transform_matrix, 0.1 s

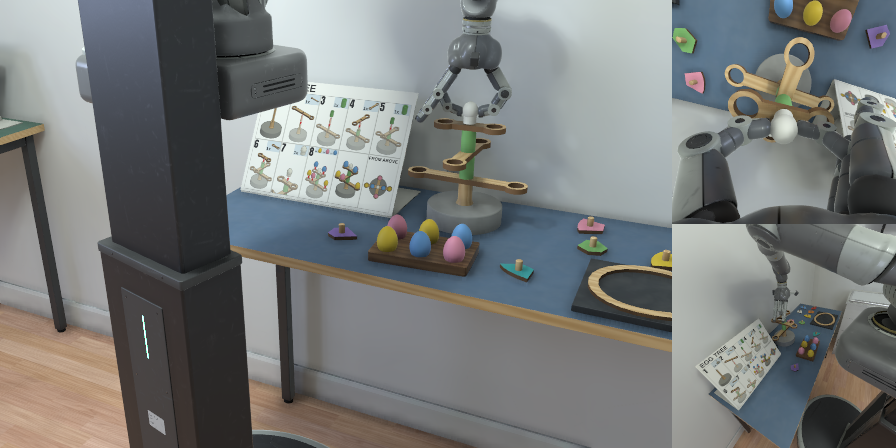R 633 -115 252, 0 1 -100, -47 88 1, 28, tips 0 -27 158, 30 104 173, 0 24 160, -30 102 174. Base. Camera -738 -926 668, 69 61 -39, 66 -75 -1
matrix: -0.884 -0.468 -0.001 0.633 -0.468 0.884 0.014 -0.115 -0.005 0.013 -1.000 0.252; gripper: 0.028; thumb: 0.000 -0.027 0.158; index: 0.030 0.104 0.173; middle: 0.000 0.024 0.160; ring: -0.030 0.102 0.174
base: 0.000 0.000 0.000

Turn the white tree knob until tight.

matrix: -0.882 -0.471 -0.002 0.633 -0.471 0.882 0.014 -0.116 -0.005 0.013 -1.000 0.252; gripper: 0.027; thumb: 0.000 -0.028 0.158; index: 0.030 0.105 0.173; middle: 0.000 0.025 0.160; ring: -0.030 0.102 0.175
